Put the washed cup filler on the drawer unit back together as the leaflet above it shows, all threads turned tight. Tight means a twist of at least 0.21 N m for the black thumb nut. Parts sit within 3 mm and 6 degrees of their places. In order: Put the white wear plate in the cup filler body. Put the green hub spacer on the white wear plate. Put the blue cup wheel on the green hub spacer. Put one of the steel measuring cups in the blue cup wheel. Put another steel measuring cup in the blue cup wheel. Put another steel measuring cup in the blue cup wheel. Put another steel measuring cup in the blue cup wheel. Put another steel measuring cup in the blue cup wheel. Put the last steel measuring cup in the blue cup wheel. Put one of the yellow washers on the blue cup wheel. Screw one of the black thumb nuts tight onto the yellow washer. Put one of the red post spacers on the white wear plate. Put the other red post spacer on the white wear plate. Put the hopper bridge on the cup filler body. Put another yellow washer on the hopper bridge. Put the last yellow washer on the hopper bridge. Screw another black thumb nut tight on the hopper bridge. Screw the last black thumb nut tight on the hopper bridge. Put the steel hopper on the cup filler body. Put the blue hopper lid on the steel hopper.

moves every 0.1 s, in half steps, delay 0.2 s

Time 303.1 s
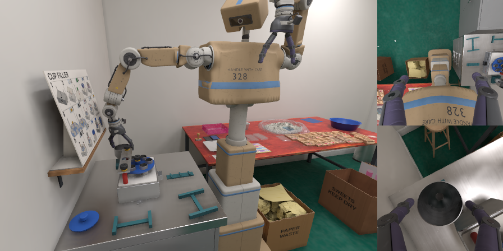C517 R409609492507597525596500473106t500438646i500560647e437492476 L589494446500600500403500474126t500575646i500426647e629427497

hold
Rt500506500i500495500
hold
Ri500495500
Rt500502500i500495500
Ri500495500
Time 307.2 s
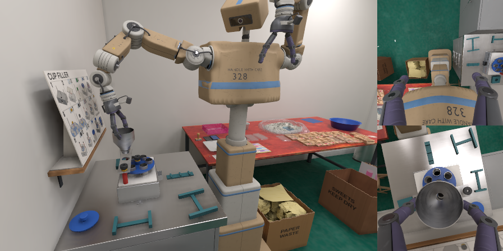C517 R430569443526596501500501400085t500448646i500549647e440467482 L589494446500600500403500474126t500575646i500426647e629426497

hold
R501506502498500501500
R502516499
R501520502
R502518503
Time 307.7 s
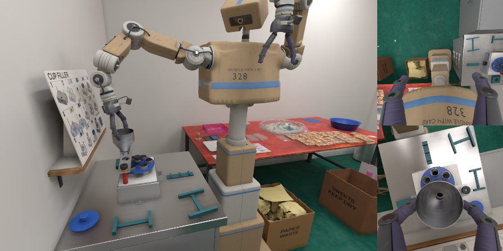C517 R430570442526597500499500400085t500448646i500549647e440468482 L589494446500600500403500474126t500575646i500426647e629426497

R502518503
R502518503
R502516503
R502512503
R502506503
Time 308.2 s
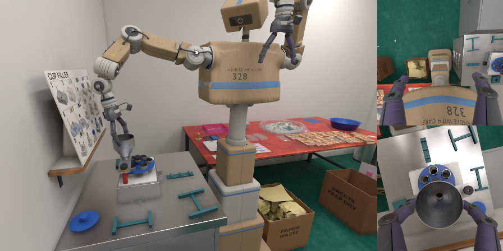C517 R430577442526597499499500400085t500448646i500549647e439472480 L589494446500600500403500474126t500575646i500426647e629426497

hold
hold
R502494503501500502500
hold
hold
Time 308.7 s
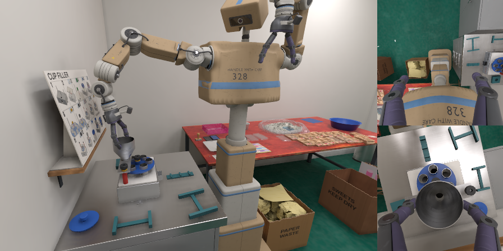C517 R430579442526597499499500400085t500448646i500549647e439474479 L589494446500600500403500474126t500575646i500426647e629426497

R502496506t500510500i500486500
Rt500503500i500495500
Rt500499500i500501500
Rt500497500i500503500
Rt500495500i500505500
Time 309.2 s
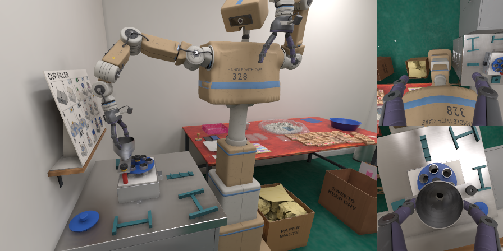C517 R430579442525597500499500400086t500447646i500549647e439474479 L589494446500600500403500474126t500575646i500426647e629426497

Rt500488500i500513500
Rt500492500i500510500
Rt500497500
hold
hold
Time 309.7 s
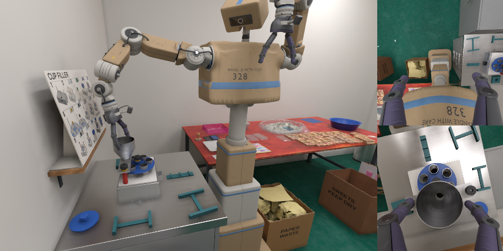C517 R430579442525597500499500400108t500436646i500561647e439473479 L589494446500600500403500474126t500575646i500426647e629426497

R502496503
R502488503
R502480503
R502466503
R502456503
R502458503
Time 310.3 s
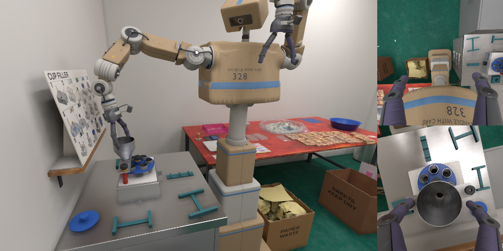C517 R430577442525597500499500400108t500437646i500562647e439472480 L589494446500600500403500474126t500575646i500426647e629426497

R502472503
R502484503
hold
hold
hold
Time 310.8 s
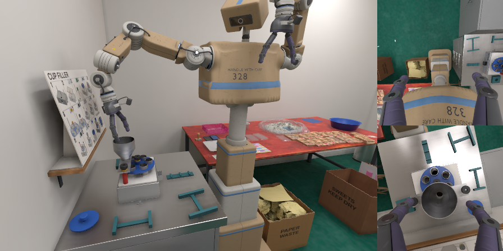C517 R430570442525597500499500400108t500437646i500562647e440468481 L589494446500600500403500474126t500575646i500426647e629426497

hold
L504500505
Re502502496 L502504503e494508499
Re503504498 L502508503e493514500
Re503508500 L502512503e493518500
Re503510500 L502516506e493520500
Re504512502 L502522506e494526499
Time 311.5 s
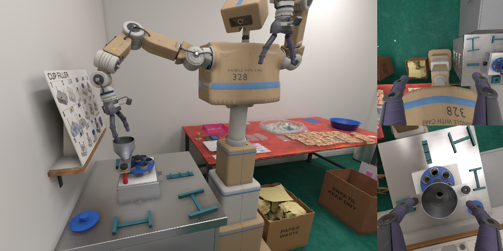C517 R430570442525597500499500400108t500437646i500562647e440468482 L589496446500600500403500474126t500575646i500426647e629428497

R502494503e506514501 L502524503e494530499
R502494503e507514502 L502526503e494532499
Re507516502 L502530503e494536499
Re508518501 L502534503e494538499
Re510520500 L502538503e494542499
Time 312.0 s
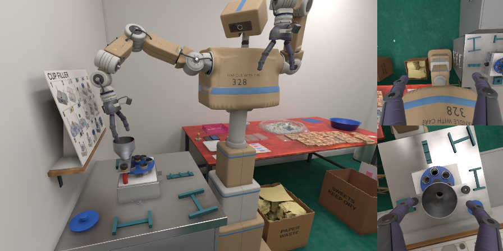C517 R430570442525597500499500400108t500437646i500562647e442470483 L589502446500600500403500474126t500575646i500426647e629434498

Re511520502 L504540505e494544499
Re512520499 L504540505e494544499
Re512520499 L501542504e496544498
Re512520499 L501544504e495544496
Re513522498 L502546503e496544495
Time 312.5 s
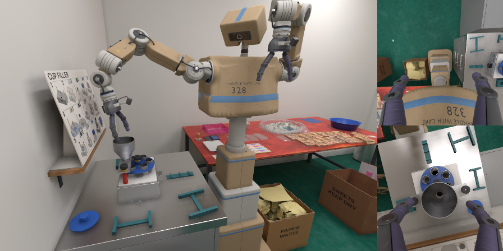C517 R430570442525597500499500400108t500437646i500562647e444474484 L589512446500600500403500474126t500575646i500426647e629444498

Re513522498 L502544503e498544497
Re514522495 L502544503e498544497
Re515522494 L502544503e496544498
Re515522494 L502540503e494544499
Re515522494 L501540504e494544499
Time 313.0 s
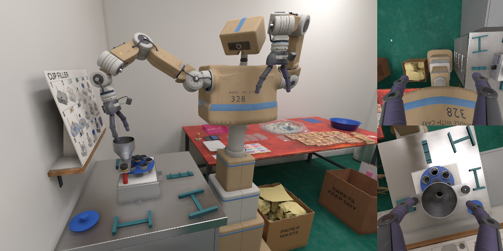C517 R430570442525597500499500400108t500437646i500562647e449480485 L589526446500600500403500474126t500575646i500426647e629457497

Re517524492 L501540504e496544498
Re517522490 L502538503e496544498
Re517524490 L502536503e494544499
Re519524488 L502532503e494542502
R502498503e518524487 L502528503e492542503
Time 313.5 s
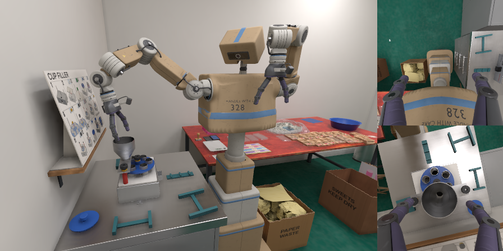C517 R430570442525597500499500400108t500437646i500562647e453485484 L589537446500600500403500474126t500575646i500426647e629468498

Re516522488 L502526503e493536500
Re512518489 L502522503e496530498
Re510514490 L501520504e496524498
R502500503 L501516504e496518498
L504512505e496514498
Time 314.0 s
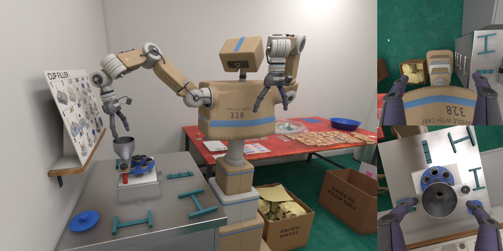C517 R430570442525597500499500400108t500437646i500562647e457489483 L589543446500600500403500474126t500575646i500426647e629475498

L502506503e496510498
L502502503
hold
hold
R498498494498498504500t500505500i500496500
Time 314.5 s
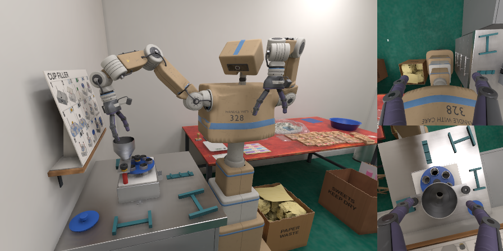C517 R430570442525597500499500400108t500437646i500562647e459491482 L589546446500600500403500474126t500575646i500426647e629478498

R494496479499498508500t500512500i500489500
R487496460499496518500i500489500
R484498442499492526500t500508500i500489500
R480498427499488531500t500504500i500488500
R482498423497484532500t500504500i500488500
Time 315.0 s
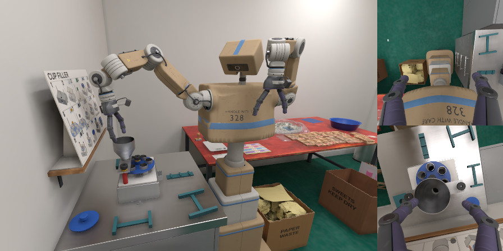C517 R427570434514599500502500400085t500449646i500551647e460490476 L589546446500600500403500474126t500575646i500426647e629478498

R485508421495482534500t500505500i500488500
R492524423494482532500t500507500i500488500
R499548433493484533500t500508500i500488500
R506570442493484533500t500508500i500495500
R509584453491484532500t500511500i500495500
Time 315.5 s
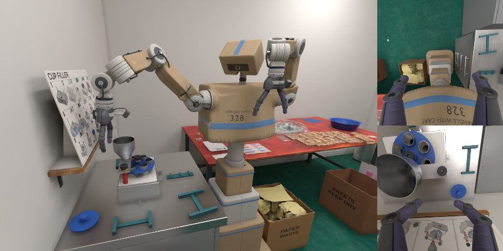C517 R423574415488599499516501401061t500456646i500535647e463492466 L589546446500600500403500474126t500575646i500426647e629478498

R510592460490484530500t500508500i500499500
R505594464489486526500t500503499i500492498
R499596463491484524500t500505500i500499500
R488592461491480522500t500504499i500495499
R477588460492478519500t500503500i500502501
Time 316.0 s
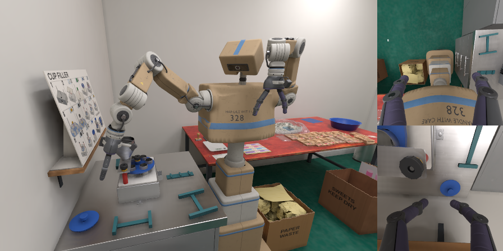C517 R423600401463592489530501405041t500468646i500526646e461503454 L589546446500600500403500474126t500575646i500426647e629478499

R467572460492476513500t500501500
R463558465493478508500
R470536477495484504500i500501500
R481518484497488502500
R491506492
